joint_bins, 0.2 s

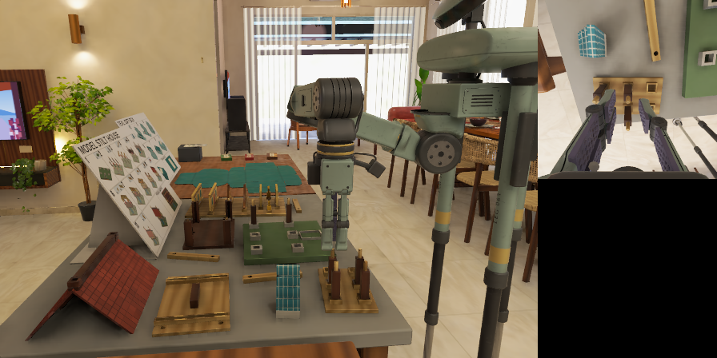R joints 8 109 -83 99 -70 94 -80, 582 346 111, 0 0 -100, -12 -99 0, 31. Torso joints 581. Base. Camera 742 996 384, -7 -97 -24, -100 7 -2

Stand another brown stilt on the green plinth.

128 124 123 132 123 123 130 66 128 128 128 128
